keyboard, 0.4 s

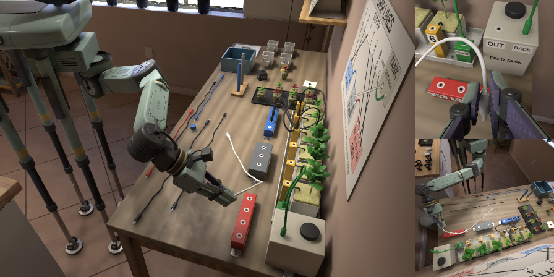R 41 576 479, 75 65 -9, -11 0 -99, 10. Base. Camera 724, -1 63 78, 100 1 0

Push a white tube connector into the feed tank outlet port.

> d81 r23 s27 k5 e2 l29 x10
